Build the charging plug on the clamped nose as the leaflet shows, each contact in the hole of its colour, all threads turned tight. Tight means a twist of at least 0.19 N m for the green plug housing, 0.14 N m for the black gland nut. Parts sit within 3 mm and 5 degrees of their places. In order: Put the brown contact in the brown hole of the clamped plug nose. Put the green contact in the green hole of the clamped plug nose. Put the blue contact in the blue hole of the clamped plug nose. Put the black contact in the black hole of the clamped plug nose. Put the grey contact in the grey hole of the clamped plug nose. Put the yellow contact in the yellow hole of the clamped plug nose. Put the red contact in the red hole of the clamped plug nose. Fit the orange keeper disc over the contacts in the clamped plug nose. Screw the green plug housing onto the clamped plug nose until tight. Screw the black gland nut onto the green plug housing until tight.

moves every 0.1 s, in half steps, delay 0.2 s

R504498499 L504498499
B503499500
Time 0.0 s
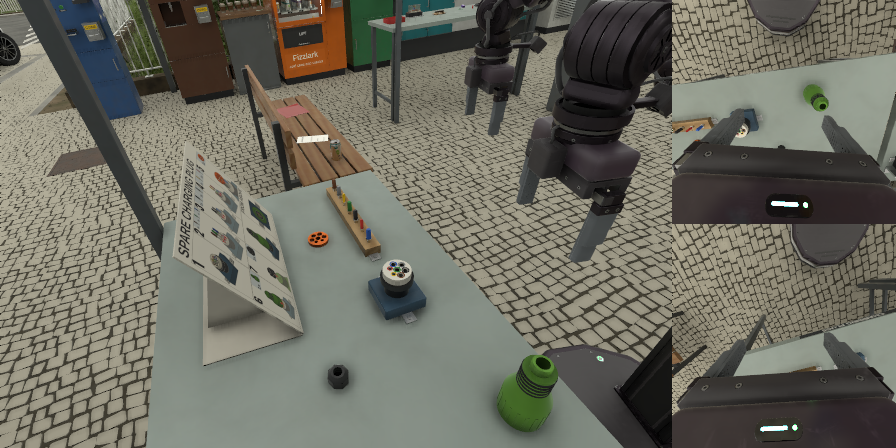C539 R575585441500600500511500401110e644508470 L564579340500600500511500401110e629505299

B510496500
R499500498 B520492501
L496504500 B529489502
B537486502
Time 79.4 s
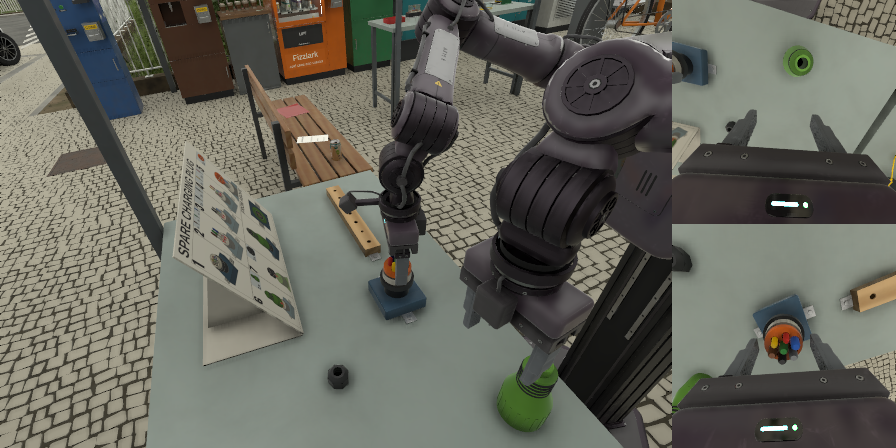C539 R519623371500600500497500600072e550531436 L541599310500600500545500411075e603516268

R519446548500516500500e526456539 L582532512500544500500e535514473
R530464576500522500500e528466566 L574538514500542500500
R535484594499524498500 L549538511500534500500
R534498601499522498500 L524532507500522500500
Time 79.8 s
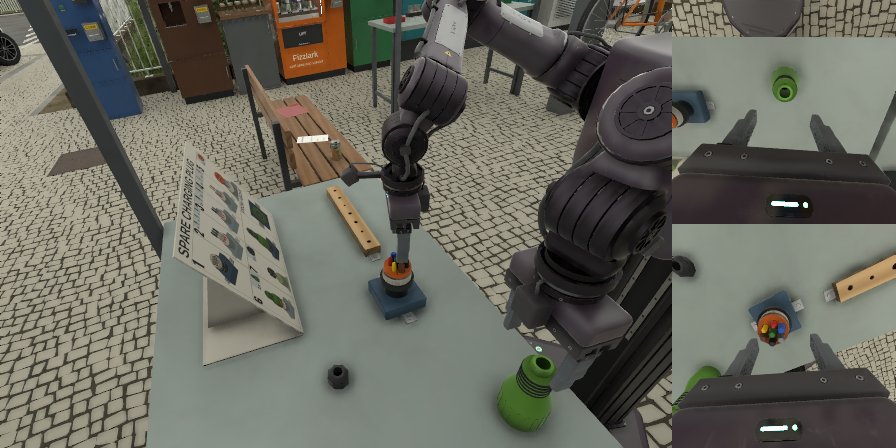C539 R523613380499600500507500600072e555523445 L557607312500600500518500402075e610520262

R534502601502522499500 L508516503500510500500
R535500598502524499500
R537498599500524500500e550500583
R538498597500522500500e561494577
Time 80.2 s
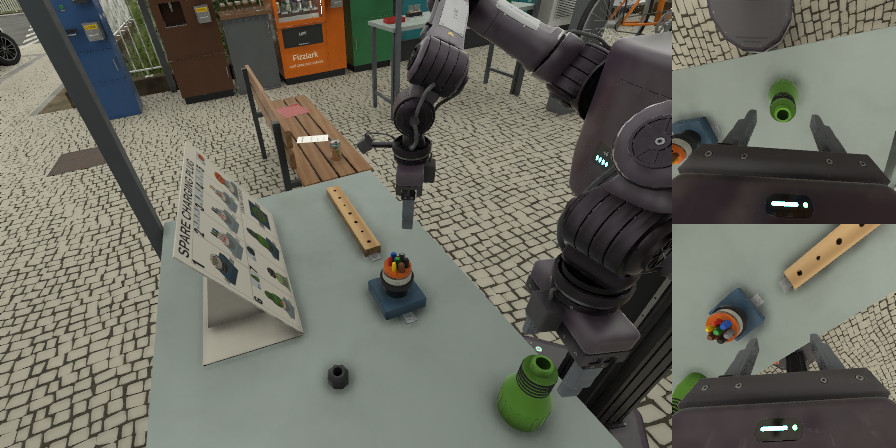C539 R530612401500600500525500597072e562525466 L559611312500600501507501400075e610522261

R538498597500522500500e559510573
R533500588502520499500e553522567
R526500571502518499500
R519500548502512499500
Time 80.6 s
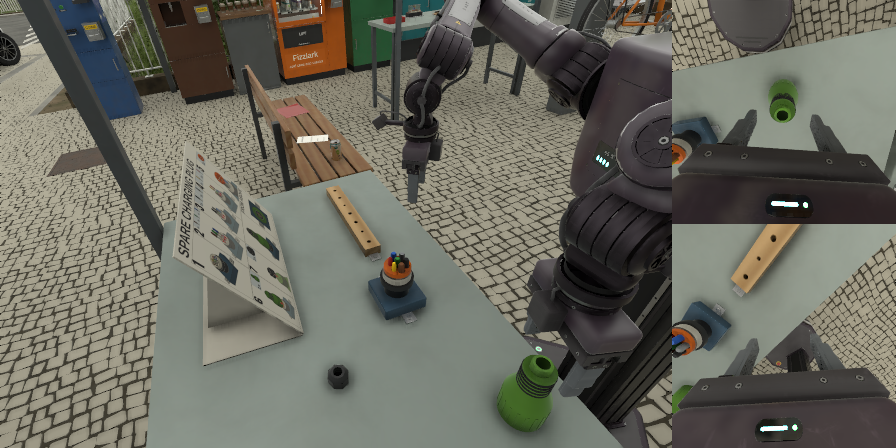C539 R538612422500600500541501591072e576527484 L560611313500600501507501400075e610522261

L502500499
R503498503
R501498497500500500500
R502498499
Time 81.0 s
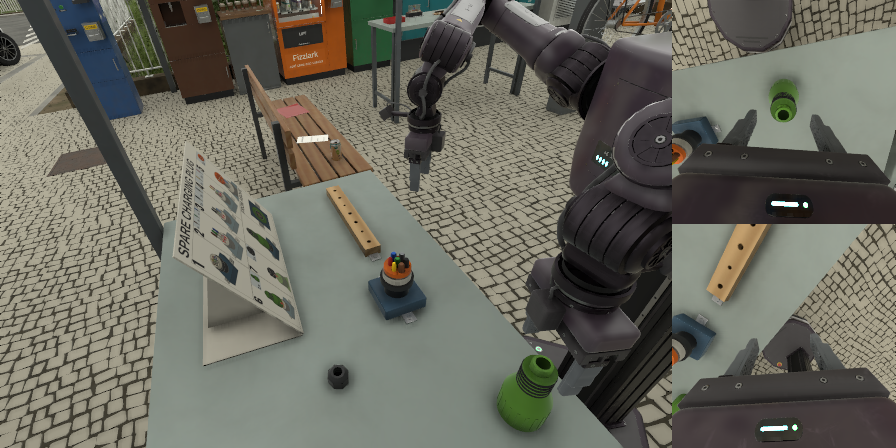C539 R540613428500600500545500589072e580529489 L559611313500600500507500400075e610522261

hold
hold
hold
L503500501
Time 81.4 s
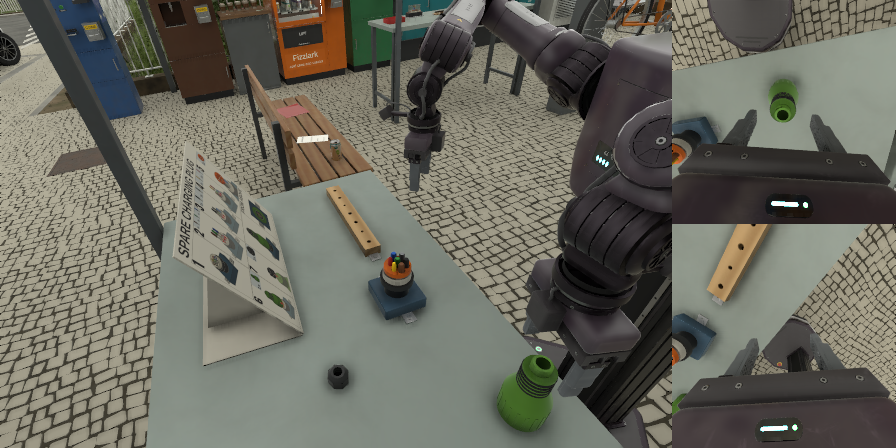C539 R540612428500600500546500589072e580530489 L559611313500600500507500400075e610522261

L501500502
hold
L503498501
hold
L502500499
